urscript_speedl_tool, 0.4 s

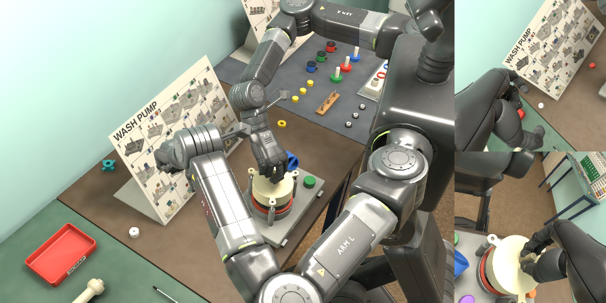R 125 945 818, 2 100 -4, 52 -5 -85, 3, tips 16 37 124, 24 55 126, 7 55 125, -10 43 56, -22 41 51. L -84 785 675, 0 100 1, 49 0 -87, 41, tips 15 -8 117, 15 -85 118, 6 -43 74, -10 -40 66, -21 -39 59. Base. Camera 1927, 0 72 69, 100 -1 0

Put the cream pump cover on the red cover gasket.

speedl(in_tool([0.005, -0.002, 0.009, 0.02, -0.03, 0.00]), a=5) # right
rq_move(255) # right
set_thumb([0.000, 0.000, 0.000]) # right
set_index([0.000, 0.000, 0.000]) # right
set_middle([0.000, 0.000, 0.000]) # right
set_ring([0.000, 0.000, 0.000]) # right
set_little([0.000, 0.000, 0.000]) # right
speedl(in_tool([0.000, 0.000, 0.000, 0.00, 0.00, 0.00]), a=5) # left
rq_move(146) # left
set_thumb([0.000, 0.000, 0.000]) # left
set_index([0.000, 0.000, 0.000]) # left
set_middle([0.000, 0.000, 0.000]) # left
set_ring([0.000, 0.000, 0.000]) # left
set_little([0.000, 0.000, 0.000]) # left
set_base([0.000, 0.000, 0.000])
